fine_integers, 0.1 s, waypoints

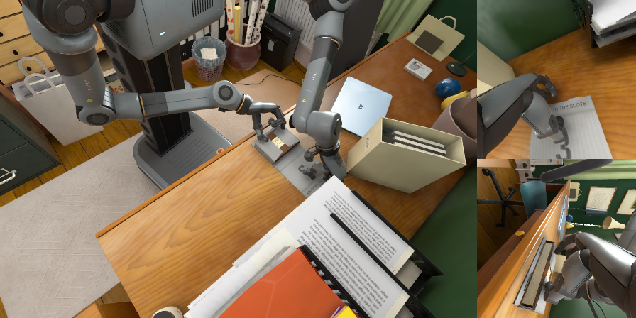R 391 107 703, 81 -11 -58, 21 97 10, 41, tips 17 8 117, 27 86 118, 6 44 75, -13 41 66. L 602 82 663, -8 -16 -98, -97 -20 12, 26, tips 17 -17 107, 27 -75 108, 6 -44 75, -13 -40 67. Base. Camera 567 -362 1378, -26 40 -88, 74 66 8
39128,10673,70335,2865,21708,-46,4053,1708,754,11726,2727,8551,11842,560,4365,7498,-1316,4073,6620,60174,8208,66321,23017,-18613,586,2636,1731,-1662,10734,2658,-7508,10819,560,-4390,7503,-1309,-4008,6669,0,0,0

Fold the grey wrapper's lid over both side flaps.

39320,10496,69272,2949,21860,-15,4174,2490,624,11718,2714,8664,11931,560,4366,7509,-1324,4072,6630,60160,8296,65862,22993,-18602,478,2758,1725,-1610,10798,2657,-7694,10992,560,-4380,7529,-1308,-4083,6625,-1,0,5
